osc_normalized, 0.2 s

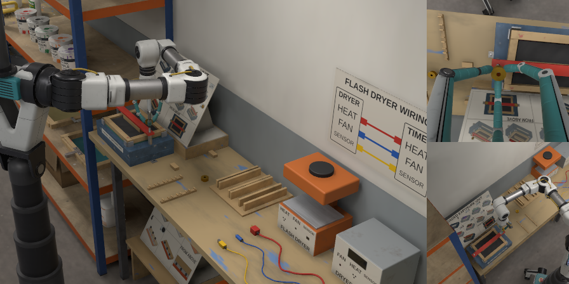R 506 -215 173, -1 0 -100, 87 50 0, 23, tips 0 -17 199, 17 9 199, -15 9 199. Base. Camera -1400 -1221 1331, 81 31 -50, 37 -93 1

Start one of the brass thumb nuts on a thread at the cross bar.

[-0.004, -0.005, -0.010, -0.003, -0.008, 0.001, 0.90, 0.000, 0.000, 0.000, 0.000, 0.000, 0.000, 0.000, 0.000, 0.000, 0.000, 0.000, 0.000]
